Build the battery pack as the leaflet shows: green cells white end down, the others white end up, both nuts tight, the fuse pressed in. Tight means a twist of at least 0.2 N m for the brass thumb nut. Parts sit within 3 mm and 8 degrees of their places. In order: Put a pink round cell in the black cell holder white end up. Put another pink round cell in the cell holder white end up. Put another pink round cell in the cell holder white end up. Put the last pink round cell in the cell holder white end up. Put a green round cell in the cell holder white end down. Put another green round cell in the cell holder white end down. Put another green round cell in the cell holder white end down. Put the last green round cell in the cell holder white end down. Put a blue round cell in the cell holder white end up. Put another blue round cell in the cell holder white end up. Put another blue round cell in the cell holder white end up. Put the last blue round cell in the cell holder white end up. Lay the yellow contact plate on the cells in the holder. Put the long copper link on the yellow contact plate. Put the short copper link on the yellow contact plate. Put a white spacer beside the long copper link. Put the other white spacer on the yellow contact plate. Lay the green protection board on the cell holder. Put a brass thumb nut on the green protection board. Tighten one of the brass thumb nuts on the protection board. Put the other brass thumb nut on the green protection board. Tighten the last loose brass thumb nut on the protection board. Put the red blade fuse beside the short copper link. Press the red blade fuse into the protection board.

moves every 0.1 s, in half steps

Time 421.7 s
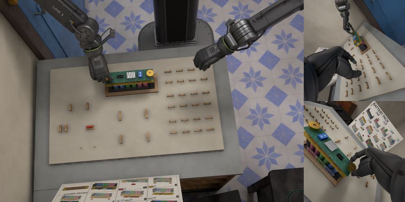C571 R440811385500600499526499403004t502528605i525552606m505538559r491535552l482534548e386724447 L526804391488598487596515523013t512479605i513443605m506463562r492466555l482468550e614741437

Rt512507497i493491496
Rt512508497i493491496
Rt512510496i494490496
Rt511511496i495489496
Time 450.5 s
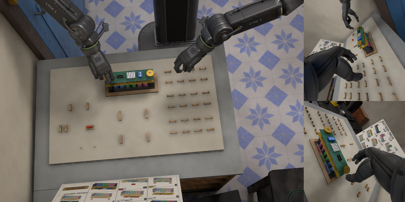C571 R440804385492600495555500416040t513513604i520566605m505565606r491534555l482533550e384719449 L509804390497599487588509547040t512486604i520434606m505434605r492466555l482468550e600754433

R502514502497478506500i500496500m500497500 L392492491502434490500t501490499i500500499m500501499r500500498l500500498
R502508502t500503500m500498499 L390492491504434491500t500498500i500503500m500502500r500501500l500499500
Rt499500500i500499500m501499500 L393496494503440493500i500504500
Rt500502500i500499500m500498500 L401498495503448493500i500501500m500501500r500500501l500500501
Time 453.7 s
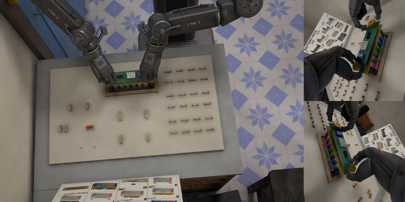C571 R440811385490599493563501422033t513516605i520562605m505562605r491534555l482533550e386721445 L479811388510599494550500586033t512483604i520438605m505438605r492466555l482467550e560768432

hold
L500498502t500498500i500502500m500503500
L498498502t500495500i500505500m500505500
hold
Lt500496500i500505500m500505500
Lt500496500i500505500m500505500
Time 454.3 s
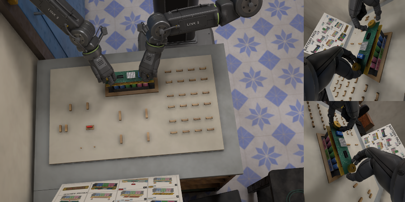C571 R440811385490599493563501422033t513516605i520562605m505562605r491534555l482533550e386722445 L478811388511599494550500586024t512479605i520443605m505443605r492466555l482467550e559768432

L502498502t500501500i500505500m500505500
Lt500501500i500505500m501500500
Lt500496499i500501499m500502499
Lt501490498i500503499m500504498r500500499l500500499
Lt501485496i499505498m499507497r500500497l500500498
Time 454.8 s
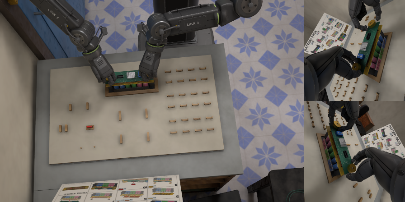C571 R440811385490599493563501422033t513516605i520562605m505562605r491534555l482533550e386721445 L478811388511599494550500586020t512478604i520446605m505445605r492466555l482467550e559768432

Li499506498l501500498
Li499507498m500507498l501500498
Rt500505500i500495500m500495500 Lr500500498l501500498
Lr500500498
Rt500505500i500495500m500495500 Lm500507497r500500498l500500498
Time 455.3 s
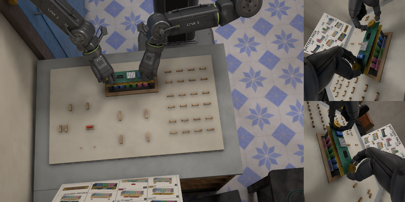C571 R440811385490599493563501422027t513519605i520559605m505559605r491534555l482533550e386721445 L478811388511599494550500586019t512477604i520446605m505445605r492466552l483467547e559768432

Rt500504500i500495500m500495500
Rt500504500i500495500m500495500 Lr499500498l500500498
Rt500499500i500495500m500495500
Rt500502500i500499500m500499500
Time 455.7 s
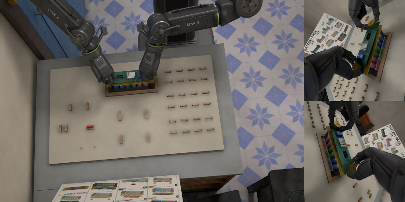C571 R440811385490599493563501422021t513520605i520554606m505554606r491534555l482533550e386721445 L478811388511599494550500586019t512477604i520446605m505446605r491467549l482467545e559768432

Rt500508498i500497499m500497498r500500499l500500499 Lr500499498l500499499
Rt501515496i499495498m500495497r500500497l501500498
Rt501517495i499493498m500493497
R502498502500504500500l501500498
R502498500500512498500i499492498r500500498l501500498 Lr500499499l500499499
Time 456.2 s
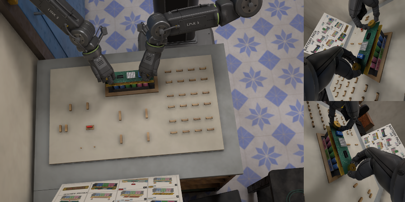C571 R440811385490599493562501422019t513523604i520554605m505554605r492534553l483533548e386722446 L478811388511599494550500586019t512477604i520446605m505446605r492466548l482466544e559768432

R502498500503526496500r500500498
R502498500504542491500r500500498l500500498
R500496500507556487500
R498496500505564485500t503516496m499492497r500500498l500500498
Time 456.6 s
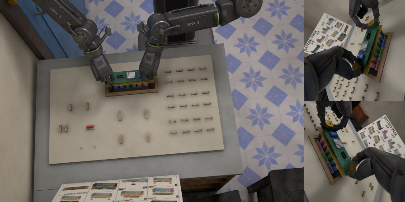C571 R440811385493600496549500413018t512523604i520553605m506554605r492533551l483533546e386723446 L478811388511599494550500586019t512477604i520446605m505445605r492465547l482465543e559768432

R498498500505566485500t504511498i499496499m499494498r500500498
R498498502503568486500t505512497l500501498
R498498502500560488500t506513496i499496498m499492497r500501498
R497498504500548490500t506515496i499495498
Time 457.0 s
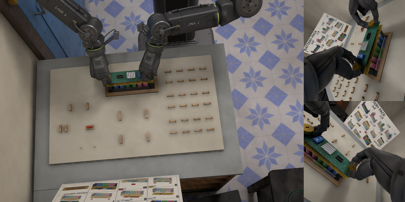C571 R440811384502600501510500400018t510523604i520553605m505555605r492534549l482534544e386726447 L478811388510599494550500586019t512477604i520446605m505445605r492465547l482465543e559767432

R499498504499534494500i498494498m500491497l500501499
R500498502499528496500t507514496i498493498r500501499e503504493
R502498502500496500500
R502498502500488502500r500501500l500501500
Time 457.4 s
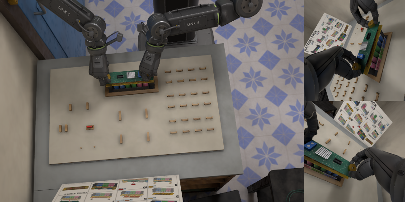C571 R440811385505600500495500400017t510524604i521553605m505555605r492535547l482535543e387727446 L478811388510599494550500586019t512477604i520446605m505446605r492465547l482465543e559768432

hold
hold
Rt507515496r499501499
Rt505511497i498495498m500493497
Rt502504499i499498499m500498499r500500499
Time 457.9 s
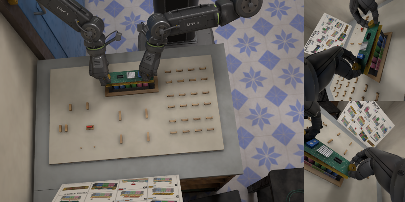C571 R440811385504600500501500400018t511524604i521553605m505555605r491536547l482535543e386727446 L478811388511599494550500586019t512477604i520446605m505446605r492465547l482465543e559768432

Rt500499500i500501500m500501500r501499501
Rt500499500i500501500m500501500
Rt500498500i500502500m500502500
Rt500498500i500502500m500502500
Rt501494500i500506500m500506500r500500501l500499501
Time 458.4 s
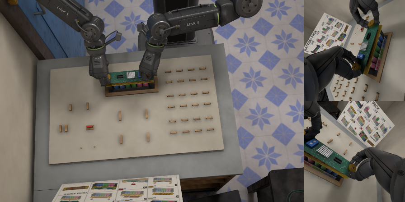C571 R440811385505600500500500400023t511521604i521556605m505557605r492535548l482535543e386727446 L478811388511599494550500586019t512477604i520446605m505446605r492465547l482465543e559768432

Rt501495500i499507500r499500503l500500502
Ri499505500r499499503l500499503
Rt501499500r500499505l501498505
Rr500499504
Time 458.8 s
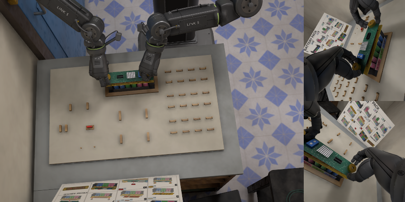C571 R440811385505600500500500400033t512516604i520562605m505562606r492534551l482534546e386727446 L478811388511599494550500586019t512477604i520446605m505446605r492465547l482465543e559768432

R502498502500494502500r500500504l500500502
R502498502500488502500r500500502l500500501
R502498502499476504500l500500501
R502498502498466508500r500500501
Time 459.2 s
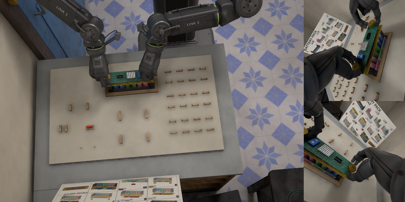C571 R440811385503600500506500400033t512516604i520562605m505562606r492534555l482533549e386726447 L478811388511599494550500586019t512477604i520446605m505446605r492465547l482465543e559768432

R504496501498448512500
R504496501497434514500l500500501
R503498505495426513500
R503498505493428513500
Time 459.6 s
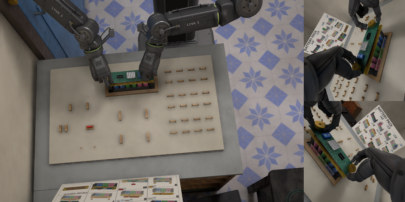C571 R440811385496600499539501408033t512516604i520562605m505562606r492534556l482533550e386724447 L478811388511599494550500586019t512477604i520446605m505446605r492465547l482465543e559768432

R501498504494448509500
R502498502
R502498502498488502500
hold
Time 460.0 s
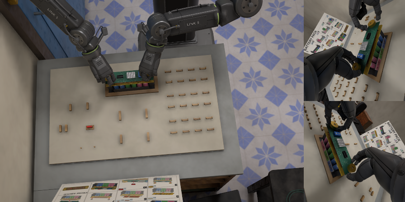C571 R440811385493600495559500419033t512516604i520562605m505562606r492534556l482533550e385722446 L478811388511599494550500586019t512477604i520446605m505446605r492465547l482465543e559768432

hold
hold
Rt500505500i500495500m500495500
hold
Ri500495500m500494500
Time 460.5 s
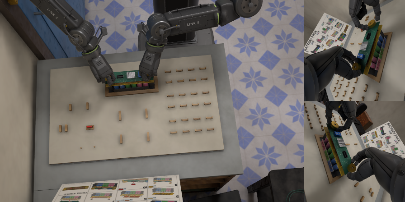C571 R440811385493600495559500420027t512520604i520559605m505559606r492534556l482533550e385722447 L478811388511599494550500586019t512477604i520446605m505446605r492465547l482465543e559768432

Rt500504500i500495500m500494500
Rt500504500i500495500m500494500
Rt500504500i500495500m500494500
Rt501505499i499498499m500497498
Rt502516495i499493497m500493496r500500498l501500498
Rt503526490i498488496m500488494
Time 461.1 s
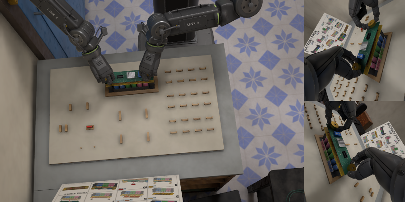C571 R440811385493600495559500420019t512523604i520555605m505554605r492534555l482533550e385722446 L478811388511599494550500586019t512477604i520446605m505446605r492465547l482465543e559768432

Rt503527489i498487496m500487494r500500497
R504498503500504500500i498486495m499486493l500500498
R504498503502512498500r500500498 Lt502486496m500506498r500499500
R504498503503522496500m499486494r500500498l500500498
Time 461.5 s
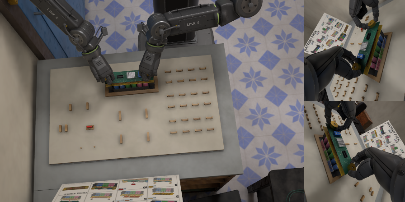C571 R440811385493600496558500418017t512524604i520554605m504553605r492534552l482533547e385722447 L478811388511599494550500586019t512477604i520446605m505446605r492465547l482465543e559768432

R502498500503534494500r500500498l501500498
R502496500503542493500
R500496500503546493500t506526489r500500498l500501498
R500498500502548490500
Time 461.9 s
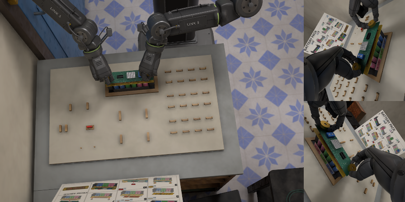C571 R440811385497600499539501408016t508524604i520553605m505554605r492533550l483533545e386724447 L478811388511599494550500586019t513477604i520446605m506445605r492464547l482465543e559768432

R500498502502548490500t509526489i498488496r500500498l500500498
R500498502502548490500
R500498502502548492500t512527489m499485493r500501499l500501499
R500498502501540494500
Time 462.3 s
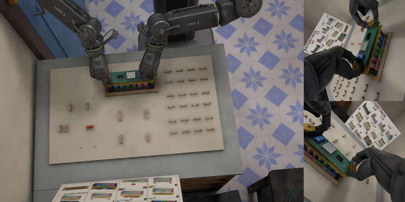C571 R440811385502600501513500401016t507525604i521552605m505554605r492534548l482534543e386726447 L478811388511599494550500586019t513477604i520446605m506445605r492464547l482465543e559768432

R500498502499526496500
Rt513527489i497488496r499501499
hold
Rt514527488
